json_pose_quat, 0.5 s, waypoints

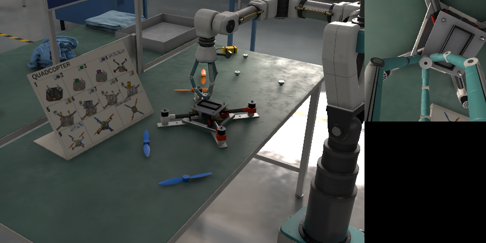R 501 158 85, 0 0 -100, -7 100 0, 19, tips 0 -15 200, 15 8 199, -13 8 199. Base. Camera -512 1300 817, 62 -62 -49, -71 -71 0
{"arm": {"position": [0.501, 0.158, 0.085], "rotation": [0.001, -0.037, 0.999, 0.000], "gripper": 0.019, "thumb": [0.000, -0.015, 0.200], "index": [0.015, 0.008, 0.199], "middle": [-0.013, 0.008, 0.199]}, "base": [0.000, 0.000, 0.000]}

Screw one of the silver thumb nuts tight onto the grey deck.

{"arm": {"position": [0.501, 0.159, 0.085], "rotation": [-0.001, 0.396, 0.918, 0.000], "gripper": 0.004, "thumb": [0.000, -0.006, 0.197], "index": [0.002, 0.000, 0.194], "middle": [-0.002, 0.002, 0.195]}}
